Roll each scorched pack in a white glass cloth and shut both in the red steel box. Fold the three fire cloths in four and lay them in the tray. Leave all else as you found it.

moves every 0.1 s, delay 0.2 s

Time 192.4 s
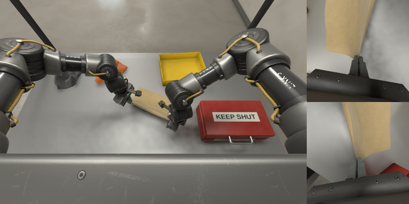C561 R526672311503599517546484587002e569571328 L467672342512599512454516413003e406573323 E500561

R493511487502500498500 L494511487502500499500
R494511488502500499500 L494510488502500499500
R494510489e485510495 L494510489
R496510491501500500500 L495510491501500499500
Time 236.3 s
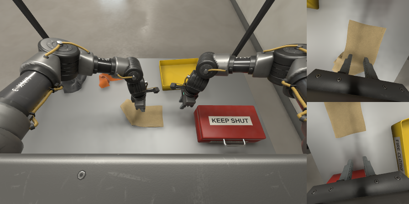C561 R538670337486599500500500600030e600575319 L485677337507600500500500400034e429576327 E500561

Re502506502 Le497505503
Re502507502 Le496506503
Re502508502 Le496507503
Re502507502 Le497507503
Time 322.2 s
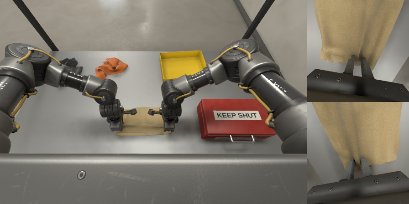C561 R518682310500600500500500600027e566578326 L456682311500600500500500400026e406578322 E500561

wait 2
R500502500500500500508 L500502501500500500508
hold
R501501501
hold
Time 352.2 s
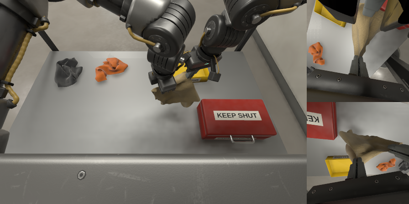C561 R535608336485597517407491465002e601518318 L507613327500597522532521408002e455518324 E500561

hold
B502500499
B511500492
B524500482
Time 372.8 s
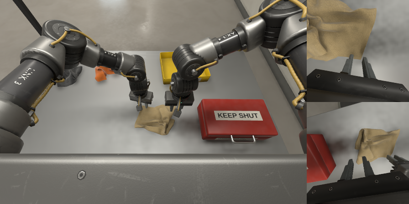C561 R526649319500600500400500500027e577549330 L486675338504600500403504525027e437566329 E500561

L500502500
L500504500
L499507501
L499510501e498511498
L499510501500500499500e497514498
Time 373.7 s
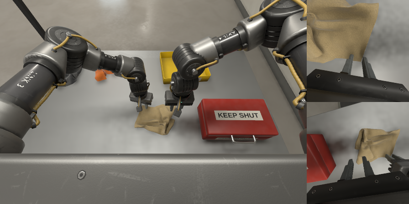C561 R526648319500600500400500500027e577548330 L486680338504600499403504525027e436572328 E500561

hold
hold
hold
L501501500499500500495
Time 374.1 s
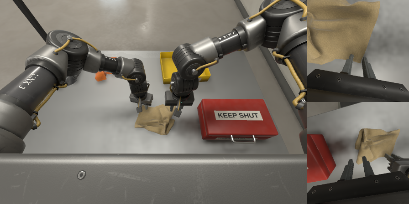C561 R526648319500600500400500500027e577548330 L486680338504600500403504525027e436572328 E500561

L502501499499500500490
L503501499500500500500
L503501499500500500490
L503501499500500500496
L503501499500500500492
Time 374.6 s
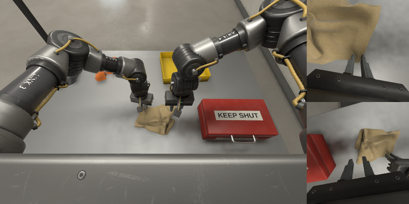C561 R526648319500600500400500500027e577548330 L486680338504600499403504525017e437572328 E500561

L504500498500500500493
L504501498
L504501498500500500495
L502500499
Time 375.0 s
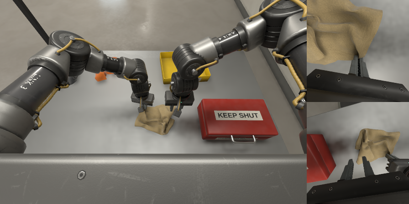C561 R526648319500600500400500500027e577548330 L487680338504600499403504525003e438572328 E500561

hold
hold
hold
hold
hold
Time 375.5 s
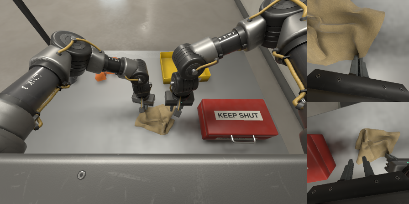C561 R526648319500600500400500500027e577548330 L488680338504600499403504525002e439573328 E500561

L500498500
L500496500
L500491500
L499487499
L500483498
L500481497500499500500
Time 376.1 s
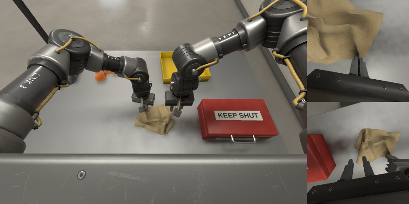C561 R526648319500600500400500500027e577548330 L488677337504600499403504525002e438570328 E500561

L497478494500496501500
L494476491500491502500
L489473485500488502500
L486473480500487502500
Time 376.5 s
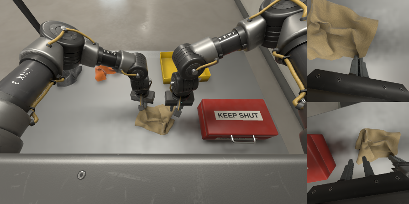C561 R526648319500600500400500500027e577548330 L487669335503600500402503520002e435565330 E500561

L483477478500486502500
L483484478500485502500
L484491480500484501500
L486496482499483501500
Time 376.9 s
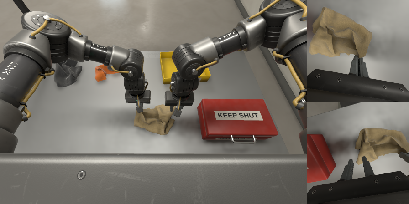C561 R526648319500600500400500500027e577548330 L481660327501600501400501501002e428560330 E500561

L486499483499483500500
L486499483499482500500
L486499483500482500500e489502498
L487499483500482500500e491501498
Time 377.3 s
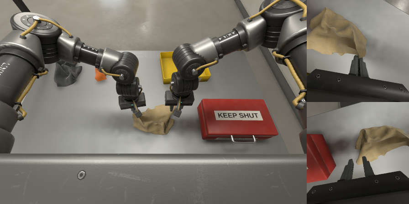C561 R526648319500600500400500500027e577548330 L475659320500600500403501477002e422561329 E500561

L487499484500482500500
L486499484499482500500
L486500484499483501500
L486500484500483501500
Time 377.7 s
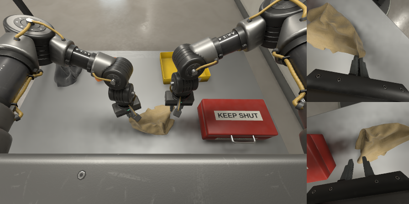C561 R526649319500600500400500500027e576548330 L470659314500600500411501454002e417562329 E500561

L487500485500483500500
L487499487500484500500
L490499491500487500500
L494500494500492500500
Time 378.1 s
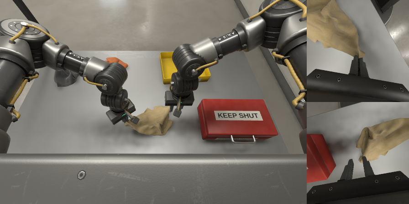C561 R526649319500600500400500500027e577548330 L465659308500600500424500435002e413564327 E500561

L497500497500496500500
hold
L500500500
hold
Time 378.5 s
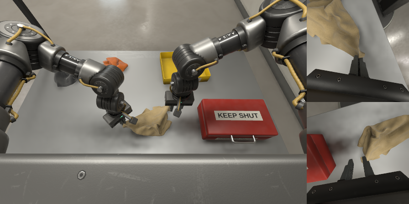C561 R526649319500600500400500500027e577548330 L463659307500600500429500429002e412564327 E500561

hold
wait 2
R496502503500502500500 L501499497500498500500
R491504507500504500500 L503499494500497500500
R483508512500508500500 L505498489500495500500
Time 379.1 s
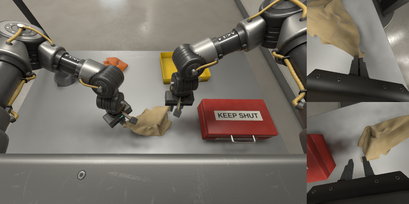C561 R526649319500600500400500500027e577548330 L463659307500600500429500430002e412565327 E500561

R477511517500511500500 L506498485500493500500
R473513518500513500500 L506498483500491500500e514500504
R472514517500514500500 L507498484500491500500e519495505
R472513515500513500500 L507498486500492500500e521492505
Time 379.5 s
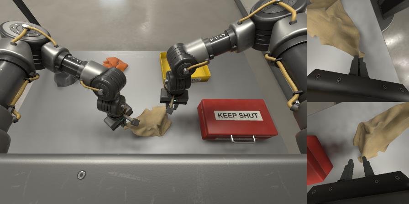C561 R519652325500600500401500512027e569553330 L465658302500600501435500424002e417565328 E500561

R472513512500511500500 L507499488499495500500e518492504
R470513511500509500500 L507499490
R469513509500508499500 L506500490
R470513508500507499500 L506500491500500500500
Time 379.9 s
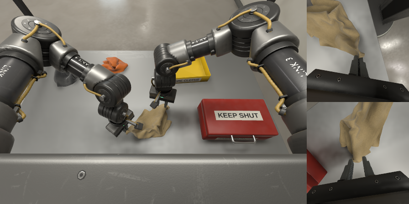C561 R507657330501600500404501528027e557558330 L468657297500600500442500418002e424562330 E500561

R472513507500507499500 L505500492
R477514505500507499500 L505500494
R482515503500507499500 L504500496
R488516500500505499500
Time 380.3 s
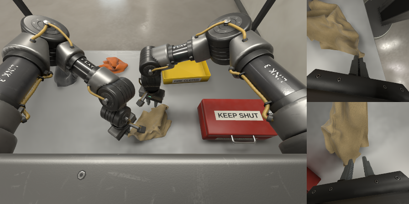C561 R496663333502600499408502538027e545563327 L470657294500600500442500418002e429563330 E500561

R492515498
R496512497
R498508497
R500505498
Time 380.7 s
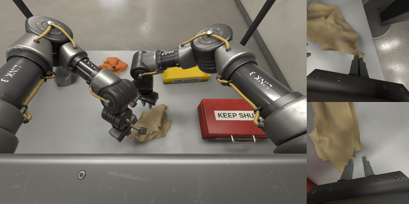C561 R492668334503600498410504543027e540567325 L471657293500600500442500418002e429564330 E500561

hold
hold
hold
R498501498500499500500
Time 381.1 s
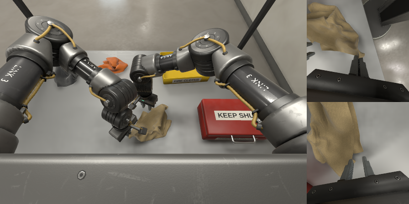C561 R491671333503600498410504543027e540569325 L471657293500600500442500418002e429564330 E500561

R495504496500497500500
R491509493500495500500
R490512492500493500497
R491514493500492500500e490514493
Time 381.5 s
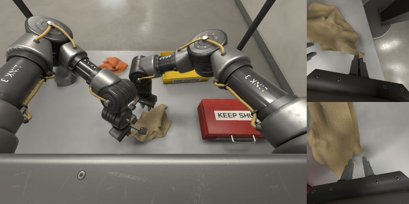C561 R490672332503600499408504540027e538570324 L471657293500600500442500418002e429564330 E500561

R494514495500493500500e493515494
R498513498500495500500e497514495
R500511499e499513496
R500509500
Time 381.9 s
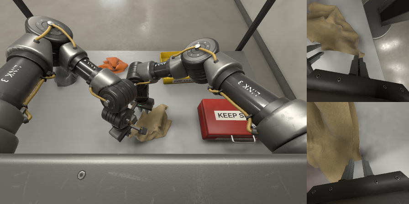C561 R487677330504600499405504532024e535574322 L471657293500600500442500418002e429563330 E500561

R500508499
hold
R500502500
hold
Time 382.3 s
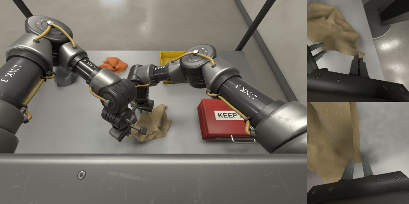C561 R487680330503600499405504531024e535578320 L471657293500600500442500418002e429564330 E500561

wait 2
R501501499500500500497
R502501499500500500504
hold
R502500499500501500504
R503500499
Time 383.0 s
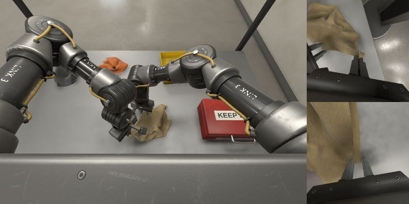C561 R487681329504600499405504531020e535578321 L471657293500600500442500418002e429564330 E500561

R503501499500500500493
R504501499500500500493
R505501499501500500495
hold
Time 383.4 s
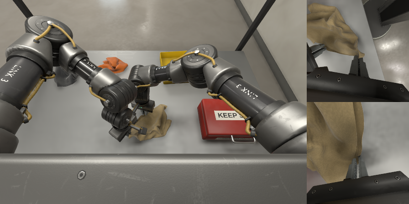C561 R488680329504600499405504531003e536578321 L471657293500600500442500418002e429564330 E500561

hold
hold
hold
R501500500
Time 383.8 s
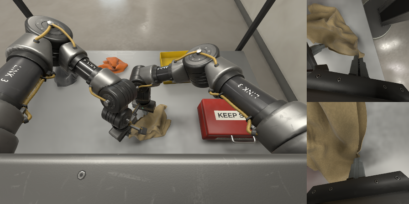C561 R489680329504600499405504531000e537578321 L471657293500600500442500418002e429564330 E500561

hold
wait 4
R500499500
R500497500500500500510
R500494500500500500507
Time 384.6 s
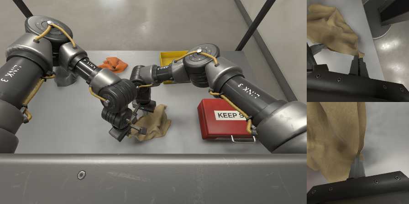C561 R490680329504600499405504531000e537578321 L471657293500600500442500418002e429563330 E500561

R500491500500500500516
R498491500
R497492501500500500522
R494493501
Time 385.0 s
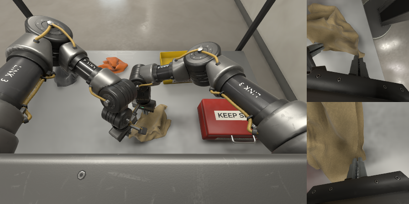C561 R489678329504600499405504531007e538576322 L471657293500600500442500418002e429563330 E500561

R492494502500500500504
R492496502
R495498502
hold
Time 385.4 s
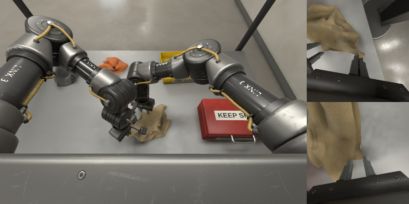C561 R487675329504600499405504531030e535575322 L471657293500600500442500418002e429563330 E500561

hold
R500500500
hold
hold
R499502499
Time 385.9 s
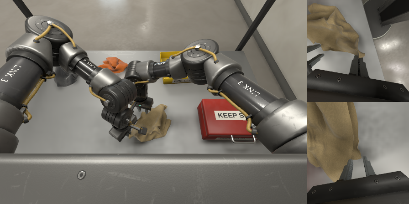C561 R486675330504600499405504531030e535575322 L471657293500600500442500418002e429563330 E500561

R499503498
R499506496499499500500
R499508495499499499500
R499509496
R499509497
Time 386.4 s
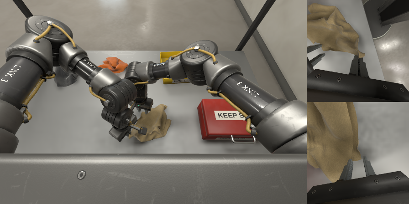C561 R486677329504600499405504531030e534576321 L471657293500600500442500418002e429564330 E500561

R500507500
R500506500
R500504500
hold
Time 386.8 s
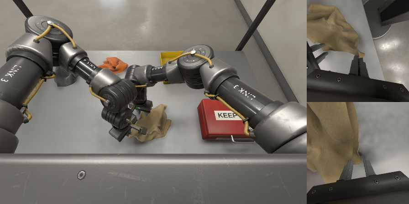C561 R485680328505600499405505530030e532578320 L471657293500600500442500418002e429563330 E500561

hold
hold
R501501499500500500496
R502501499500500500492
R503501499
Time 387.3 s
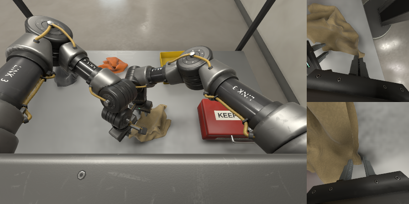C561 R485681328505600498405505530030e532579319 L471657293500600500442500418002e429564330 E500561

R503501499500500500495
R503501499
R503501499500500500495
R504501499
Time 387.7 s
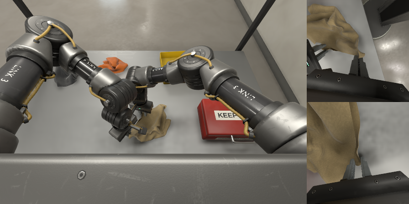C561 R486681328505600498405505530018e533579320 L471657293500600500442500418002e429564330 E500561

R504501500500500500493
R505501499500500500493
R505502499
R504502499
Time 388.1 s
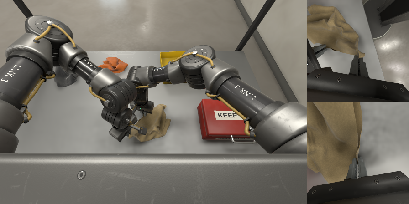C561 R487680327505600498405505530005e534579320 L471657293500600500442500418002e429564330 E500561

hold
R502502500500500500490
hold
hold
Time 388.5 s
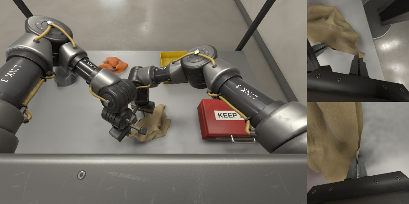C561 R489680327505600498405505530002e535579321 L471657293500600500442500418002e429564330 E500561

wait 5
R500498501501501500500 L499499501500498500500
R501494502501503501500 L497497501500497500500
R501486504501507501500 L494495503500495500500
R502480505500509501500 L492493505500493500500
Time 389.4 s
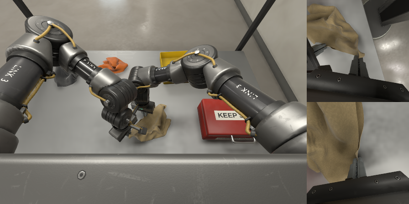C561 R488680327505600499405505531002e536578321 L470657293500600500444500417002e429563330 E500561

R503475506500511502500 L491491507500492500500
R504475506501512502500 L491490508500491500500
R506474507501512502500 L492489509500491500500
R507474507501512502500 L493489510500491500500
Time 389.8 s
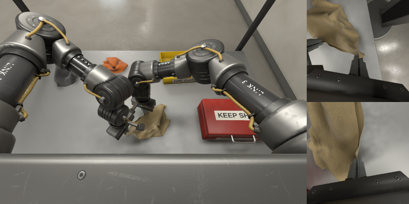C561 R489673329503600499409503541002e540575323 L468655295500600500450500413002e425561330 E500561

R508474506501513502500 L493488511501490500500
R509474506502514502500e518483507 L494488512502488500500
R513475506502515502500e517476508 L494487513503486500500
R517475506502516502500e521474508 L495487515503485500500
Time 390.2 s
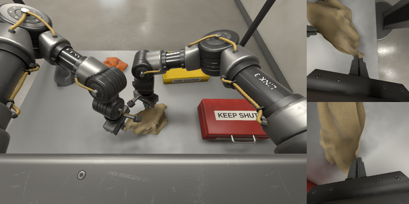C561 R492662332500600501419499558002e548568327 L464650299500600501463501407002e419554330 E500561

R522476505502517502500e526476507 L496487517503484500500
R525475505502517502500e527474506 L496487519503485500500
R527475506503517502500e528472505 L496486520504484500500
R527475506502517502500e528477503 L496485520504485500500
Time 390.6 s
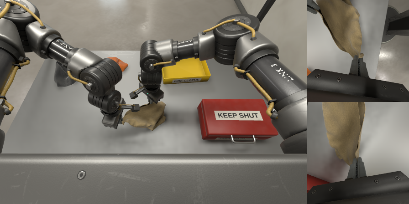C561 R499652334497600505433495574002e558558330 L463645306500600505483505402002e415548329 E500561

R526475506502517502500e529480501 L496484521504485500500
R525474506502517502500 L496483523503485500500
R523474507503516501500e522471498 L496483524503484500500
R520473507503516501500e517471498 L495482524504485499500
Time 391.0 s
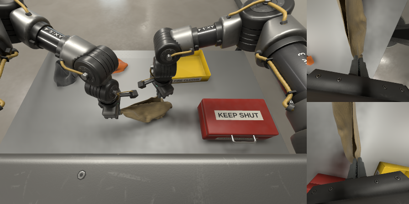C561 R508643336496600508450491586002e567551330 L461639313499600509501509400002e413543329 E500561

R515471509504515501500e514470497 L495479526505489500500e494475496
R511470510505514502500e509467496 L495477527506494500500e498466494
R508467512506512502500e505465495 L495472532507500501500e497462492
R507465514507510501500e503467494 L494469535508505501500
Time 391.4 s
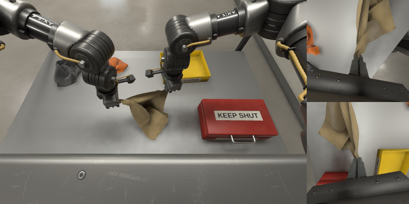C561 R517631339496599514472485595002e575537329 L459631324497599514521515403002e410532327 E500561

R506464516508509501500 L494465538508508501500
R504463519509509501500e501466492 L494462539508509501500
R503463519509509501500e498462490 L494460540509509501500
R504462519508509500500e497465490 L495460538509509502500
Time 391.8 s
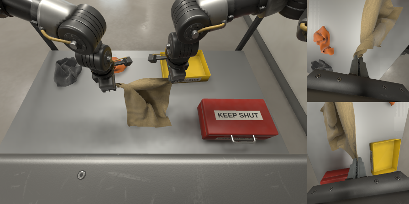C561 R519617345497597525486475596002e576524327 L457618338497597525514525404002e406520323 E500561

R504463519508508500500e499473491 L496461534509508502500
R503464520508507501500e500477491 L498463530509507501500
R503466520509504501500e499474489 L498465527509504501500
R502466520509502500500e497470487 L498466524508502501500
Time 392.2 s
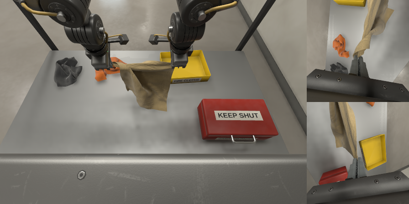C561 R521603353499593536497464593002e576513323 L456603352499593536502536407002e402512318 E500561

R502468519508501499500e497472487 L498468520508500500500
R502470518507500499500 L498471517508500500500
R501478514506500499500 L498478512506499500500
R501485510504500500500 L499485508504499501500
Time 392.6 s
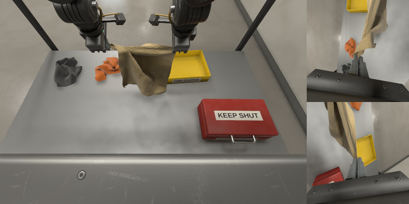C561 R521590360500589546500454589002e575502318 L455590361501589546500546411002e400506314 E500561

R502493506 L499493503
R502498503501500499500
hold
hold
